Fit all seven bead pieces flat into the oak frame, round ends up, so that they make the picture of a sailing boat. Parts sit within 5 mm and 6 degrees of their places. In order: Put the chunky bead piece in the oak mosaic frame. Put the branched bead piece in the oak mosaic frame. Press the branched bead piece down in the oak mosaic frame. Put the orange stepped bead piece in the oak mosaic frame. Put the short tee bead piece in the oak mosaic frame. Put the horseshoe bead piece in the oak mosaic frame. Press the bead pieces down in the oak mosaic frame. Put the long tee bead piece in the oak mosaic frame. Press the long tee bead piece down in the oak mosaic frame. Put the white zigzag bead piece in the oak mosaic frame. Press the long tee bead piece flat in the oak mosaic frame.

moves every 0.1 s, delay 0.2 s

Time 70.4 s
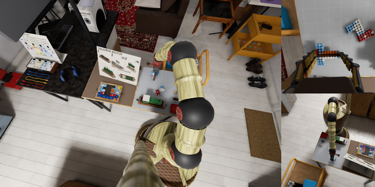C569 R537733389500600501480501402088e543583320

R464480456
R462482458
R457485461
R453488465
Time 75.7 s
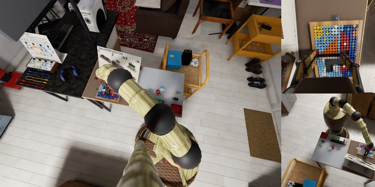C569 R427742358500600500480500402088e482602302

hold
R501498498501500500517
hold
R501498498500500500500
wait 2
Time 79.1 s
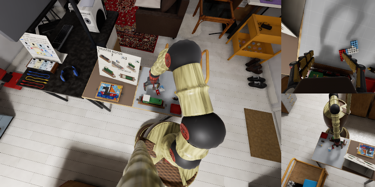C569 R531733354499600500599501514105e539570307

R534506499
R526506499501500499500
R516506499
R509505499
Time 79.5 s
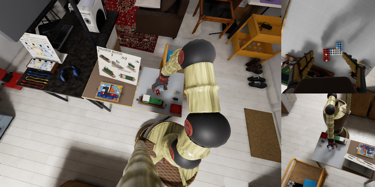C569 R548735354499600500596501528105e550572309

hold
R501500499
hold
hold
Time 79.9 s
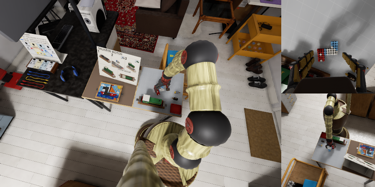C569 R553738354500600500596500528105e553573310

hold
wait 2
R500504498
R499510497
R499513496
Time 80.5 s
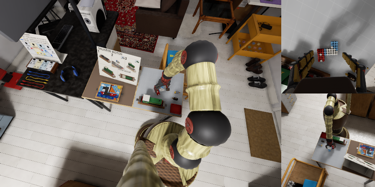C569 R553738354500600500596500528105e552574310

R499511499
R500508499
R501504498
R501500499
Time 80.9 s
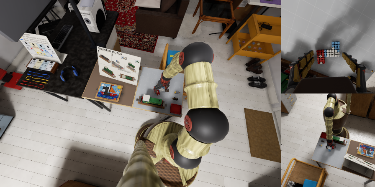C569 R552743354500600500596500528105e552577312

hold
hold
R500499499500500500476
hold
hold
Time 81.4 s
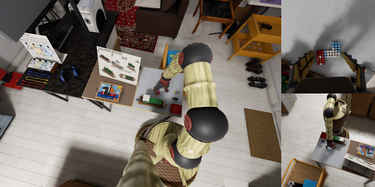C569 R552744354500600500596500528105e552579313

hold
hold
hold
hold
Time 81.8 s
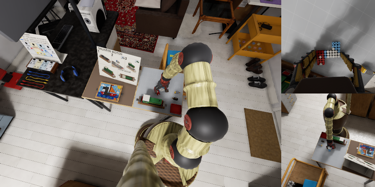C569 R552744354500600500596500528090e552579313

hold
R498494499
R493487499
R483481500
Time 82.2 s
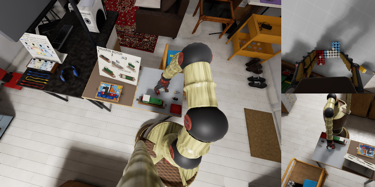C569 R552744353500600500596500528088e552579313

R471478500
R460477500
R453476501
R449478500499496501500
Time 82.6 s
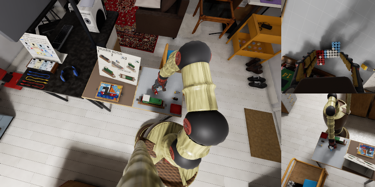C569 R543737354501600501596499528088e547574310

R448479500499490501500
R447481499500482501500
R446483498500475501500
R445484497500471501500
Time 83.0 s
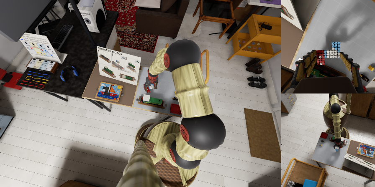C569 R523729355501600500593499537088e536569305

R445485496499470501500
R445488494499471501500
R445492492500471501500
R445495490500470501500
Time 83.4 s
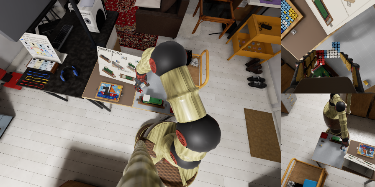C569 R501723354501600500572499570088e524566301

R445499487500470501500
R446504486500473501500
R446508486500478501500
R446509490500485501500
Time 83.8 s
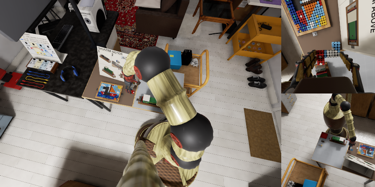C569 R479722350501600500537499593088e512568297

R446510493
R445509497
R445508500
R444506504500500502500
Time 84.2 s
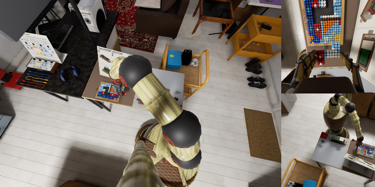C569 R457727347501600500521500598088e499574296

R446507506
R449507508
R454508508
R463509507
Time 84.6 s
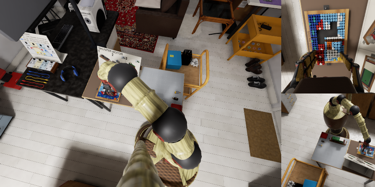C569 R434730349501600499520501598088e488585296

R474511505
R484510503
R492508500
R497504500
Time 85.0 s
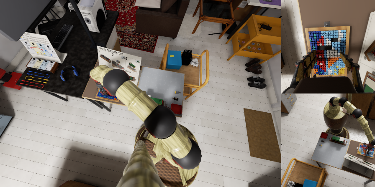C569 R421735352500600499521501598088e480596297

hold
R501499499
hold
hold
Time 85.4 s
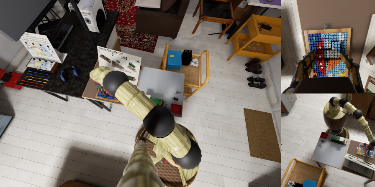C569 R419737352500600500521500598088e479599298

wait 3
R501500499
R500502498
R500503498
R500501499
R501501499
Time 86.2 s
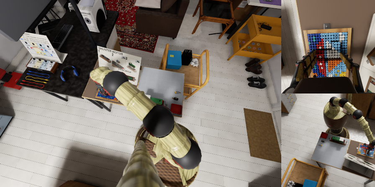C569 R419738352500600500521500598088e478600298

R501501499
R501501498
R500500499
hold
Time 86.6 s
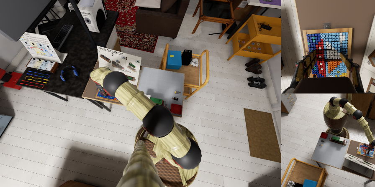C569 R419740352500600500521500598088e478601298

hold
R501498498
hold
hold
R501498499
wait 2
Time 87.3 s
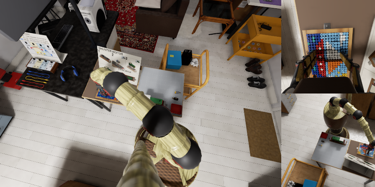C569 R419740352500600500521500598088e478601298

R501498499
hold
hold
R501498499500500500510
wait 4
R501498498
hold
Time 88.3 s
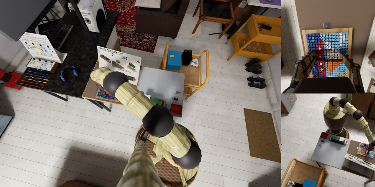C569 R419740352500600500521500598091e478602298

hold
R501495499
R501489499
R500483499
R500481499
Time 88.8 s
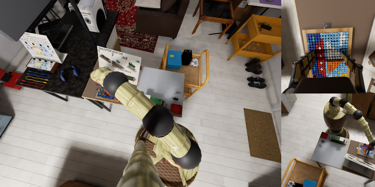C569 R419740352500600500521500598098e478601298

R500485499
R501492498
hold
hold
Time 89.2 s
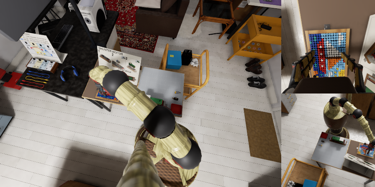C569 R419734352500600500521500598098e479597297

R501498499
R501496499501500500534
R501490499
R501483498502500502500
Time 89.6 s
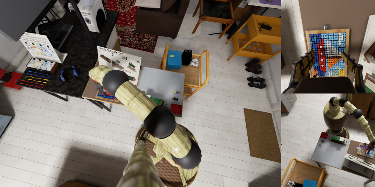C569 R419734352500600500521500598098e479597297

R503473496507500508500
R506466494513500514500
R509460492517500519500
R511458490519499521500
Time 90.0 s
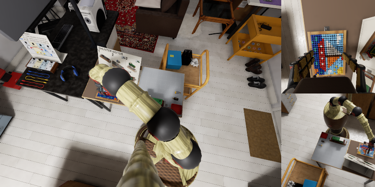C569 R420727351493600506521495598109e482590294

R512457489519499521500
R512458488519500521500
R511462489518500519500
R510467489516500517500
